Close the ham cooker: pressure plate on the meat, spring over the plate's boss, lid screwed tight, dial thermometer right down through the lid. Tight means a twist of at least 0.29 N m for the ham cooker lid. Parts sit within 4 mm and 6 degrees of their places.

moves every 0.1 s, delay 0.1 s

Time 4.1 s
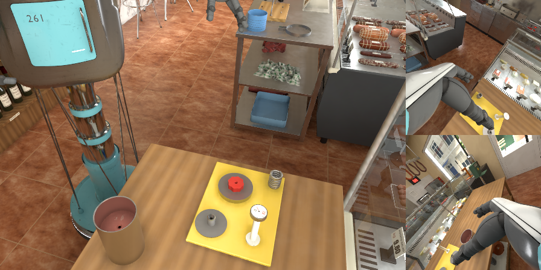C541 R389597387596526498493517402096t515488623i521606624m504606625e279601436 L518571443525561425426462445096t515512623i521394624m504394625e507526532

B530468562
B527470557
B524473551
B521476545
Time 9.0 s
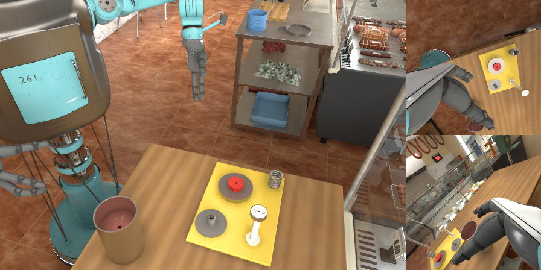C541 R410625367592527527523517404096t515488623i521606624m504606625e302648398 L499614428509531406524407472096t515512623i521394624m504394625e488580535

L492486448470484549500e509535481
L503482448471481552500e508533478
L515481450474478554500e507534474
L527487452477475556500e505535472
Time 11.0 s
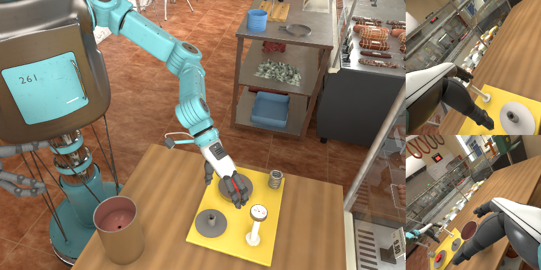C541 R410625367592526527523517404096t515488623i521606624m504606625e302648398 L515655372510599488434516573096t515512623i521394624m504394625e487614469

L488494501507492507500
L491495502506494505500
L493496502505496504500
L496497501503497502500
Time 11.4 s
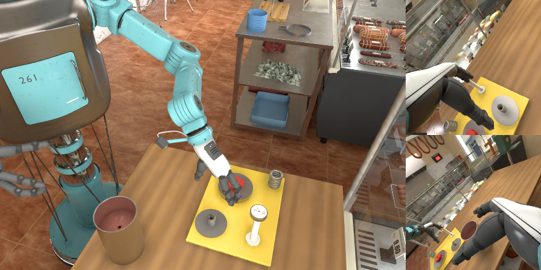C541 R410626367592527527523517404096t515488623i521606624m504606625e302648398 L509653373501600499424501566096t515512623i521394624m504394625e486610463

L498498500
hold
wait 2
Li499500500m500507500
Li497500500m500533494
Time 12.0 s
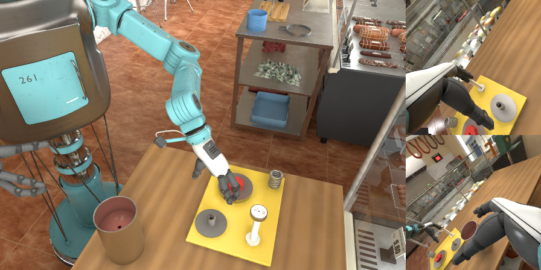C541 R410625367592527527523517404096t515488623i521606624m504606625e302648398 L509652373500600500424500565096t515512623i521394624m504395625e486609462

Li495500500m501556473
Li495500500m502551457
Lm502529460
hold
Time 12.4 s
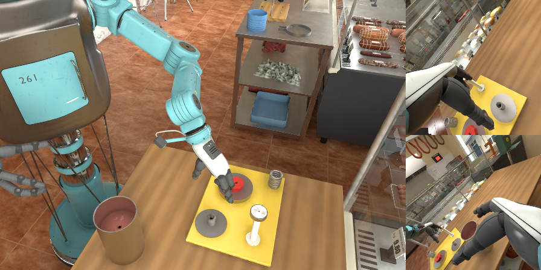C541 R410625367592527527523517404096t515488623i521606624m504606625e302648398 L509652373500600500424500565073t515512623i516395624m506455586e486609462

hold
Lm500500494
hold
Rt500499500i500501500
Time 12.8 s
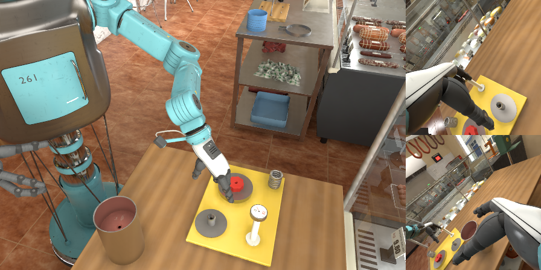C541 R410626367592527527523517404096t515488623i521606624m504606625e302648398 L509652373500600500424500565072t515512623i515395624m506456575e486609462

Rt500494498i500507497m500504498
Rt500486493i500515492m500512493
Rt502481488i500520487m500515490
Rt503481486i500518486m500516488
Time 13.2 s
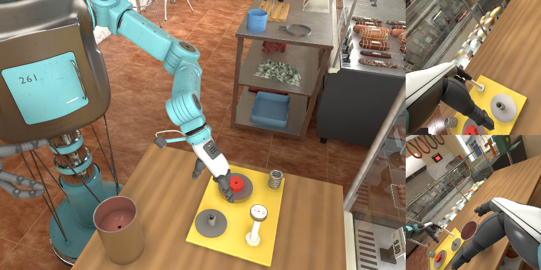C541 R410625367592527527523517404096t515475617i521618619m504616619e302648398 L509652373500600500424500565072t515512623i515395624m506456574e486609462

Rt500488489i500512489
Rt501494494i500507493m500509492
Rt497498498i500503497
Rt499500499
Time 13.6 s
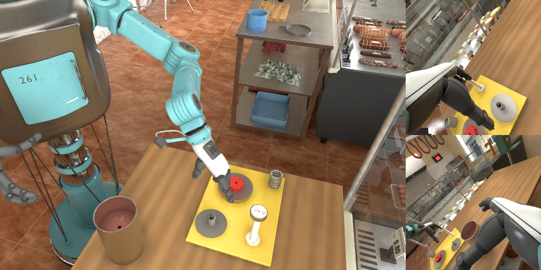C541 R410625367592527527523517404096t517464607i521629608m504628610e302648398 L509652373500600500424500565072t515512623i515395624m506456574e486609462

Rt499501501i500497502m500500501 Lt500499500i500505501
R500505498t500506506i500492507m500493507 L499506500t500494502i500512502
R501513496499501499500t500512510i500488510m500489510 L499513500t500488501i500516501
R503523494498503497500t500510508i500494505m500494505 L500524500t500485501i500514501
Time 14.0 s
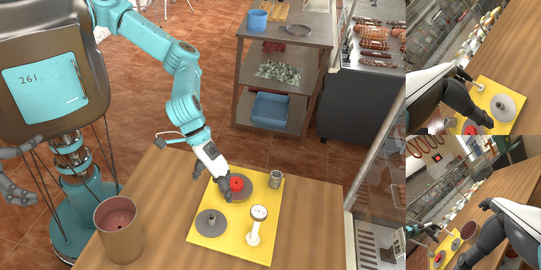C541 R410627367593526527523517404096t515467610i521625612m504626612e302648398 L509654373500600500424500565065t515509624i515403625m506456574e486610462

R504532492498505495500t500506503i500495502m500498500 L501533500i500512500
R505540489497506493500t500497498i500497502m500497502 L500539501t500490500i500512500e494512499
R506544488495508492500t500498498m500496503 L499539500t500488500i500510500
R507547488495509492500t500499500 L500534500500500500500t500488500i500505500
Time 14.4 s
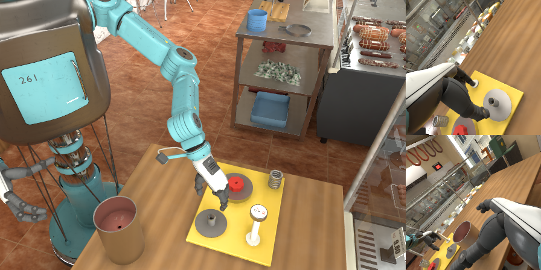C541 R412641362596520519517511402096t515473615i521618616m504620616e301651408 L509668373500600500424500565041t515494625i515420626m506456574e483614462

R508548489496508492500t500503502 L500525500t500500499
R509545489496508492500t500505502i500496501m500498500 L500515500t500494499i500510498m500500499
R510540490496508493500t500513505i500491503m500495501 Lt500499500i500501500m501500500
R511531493496506494500t500502501i500501499m500500501 Lt500496500
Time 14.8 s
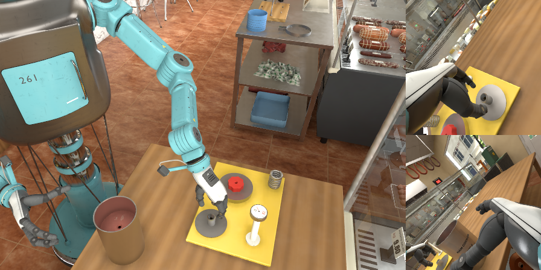C541 R416660357599509507507504400096t515476616i521615618m504617618e307655419 L509678373500600500424500565030t515486624i515427625m506456574e480618461

R511521496497504496500t500502501i500500501m500500501 Lt500498501m500500501
R508511497499503498500t500495498i500505498m500503499 Lt500498500
R504504499500501499500m500501499
hold
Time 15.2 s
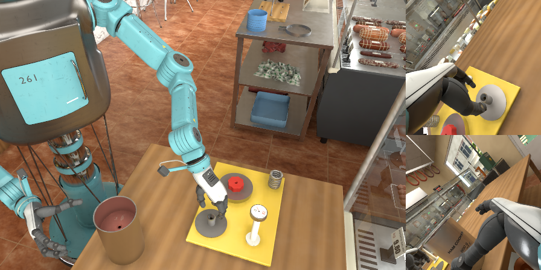C541 R420668355600504501501500400096t515478617i521616618m504617619e316657421 L509678373500600500424500565028t515483624i515424626m506456574e480618461

hold
L500505500
L501511499
L501515499
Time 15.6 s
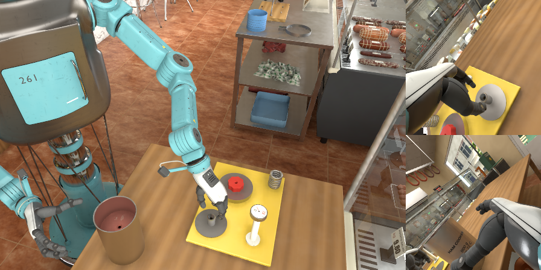C541 R420668355600504502502500400096t515477617i521616617m504617618e316657421 L509680373500600500424500565028t515483624i515424626m506456574e480619460

L500516499
L500516500
L500514500
L500509499
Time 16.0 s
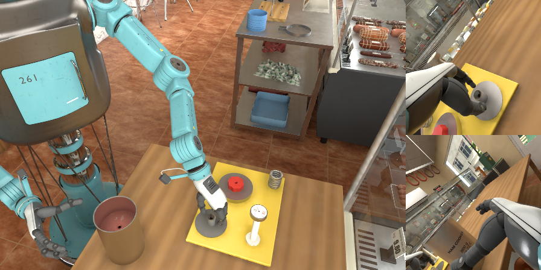C541 R420668355600504502502500400096t515477617i521616617m504617618e316657421 L509686373500600500424500565028t515483624i515424626m506456574e477621459

L500503500
hold
hold
hold
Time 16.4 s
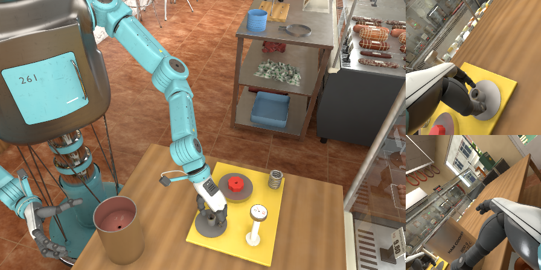C541 R420668355600504502502500400096t515477617i521616617m504617618e316657421 L509687373500600500424500565028t515483624i515424626m506456574e477621459

Lt500495500i500506500
Lt500489500i500512500
Lt500488500i500512500
Lt500489500
Lt500497500i500506500
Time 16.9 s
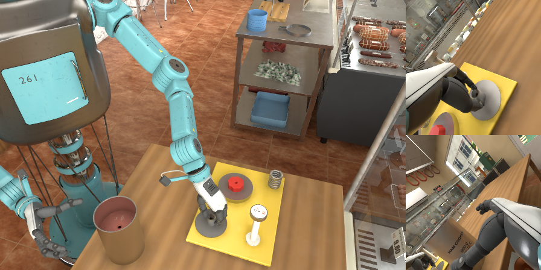C541 R420668355600504502502500400096t515477617i521616617m504617618e316657421 L509687373500600500424500565011t515472624i515435626m506456574e477621459

Li500504499
Lt500495498i501509497m500500498
Lt501489496i502513495m500500497
L500496500t501486496i502513496m500500497
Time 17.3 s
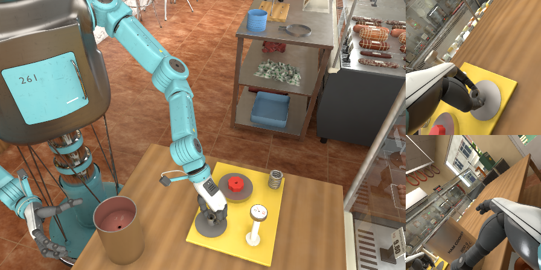C541 R420668355600504502502500400096t515477617i521616617m504617618e316657421 L509687373500600500424500565010t515472624i516439625m506456573e477621459

L500487500t501485496m500500497
L497475498m500500497
L491464497500501500500i502513496m500500497
L484456495500502500500m500500497e512485504
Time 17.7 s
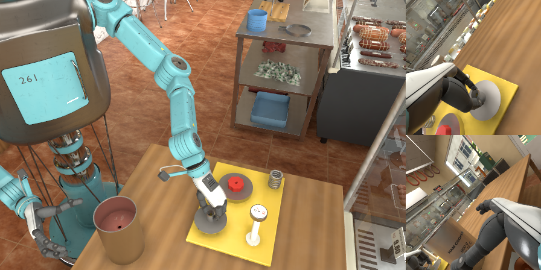C541 R420668355600504502502500400096t515477617i521616617m504617618e316657421 L508680372500600500424500565009t515471624i516438625m506456570e478620460

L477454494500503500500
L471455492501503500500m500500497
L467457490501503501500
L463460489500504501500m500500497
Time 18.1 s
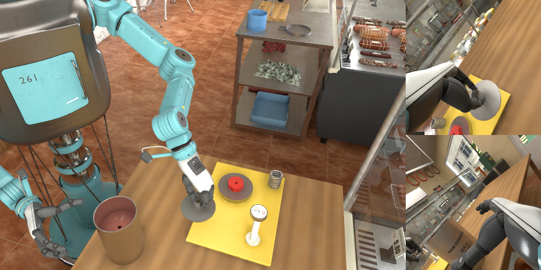C541 R420668355600504502502500400096t515477617i521616617m504617618e316657421 L496659369500600500427500568009t515471624i516438625m506456566e482613459

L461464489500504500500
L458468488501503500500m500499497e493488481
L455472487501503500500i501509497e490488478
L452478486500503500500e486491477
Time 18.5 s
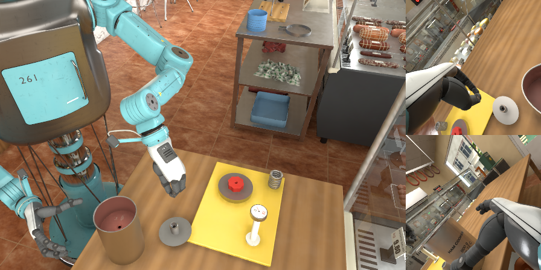C541 R420668355600504502502500400096t515477617i521616617m504617618e316657421 L478645364500600500430500572000t516460621i517449622m506455563e480609452

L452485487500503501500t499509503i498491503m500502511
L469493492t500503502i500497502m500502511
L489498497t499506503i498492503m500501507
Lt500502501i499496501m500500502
